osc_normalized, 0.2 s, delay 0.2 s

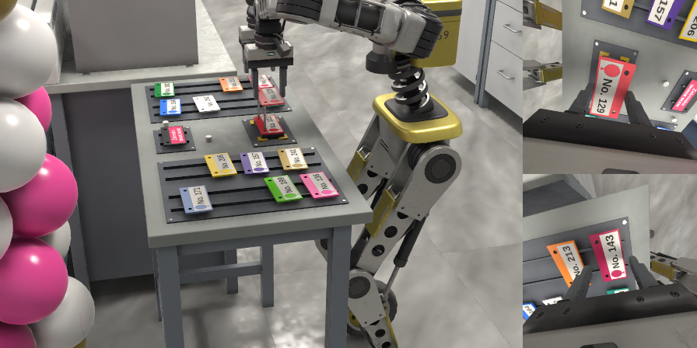R 288 -335 53, 0 0 -100, -100 -1 0, 67. L 331 7 106, 0 0 -100, 100 0 0, 55. Base. Camera 678 1692 765, -17 -87 -46, -98 20 -1

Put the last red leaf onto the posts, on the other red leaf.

[0.000, 0.000, 0.000, 0.000, 0.000, 0.000, -0.22, 0.000, -0.002, -0.053, 0.000, 0.000, 0.000, 0.11, 0.000, 0.000, 0.000]
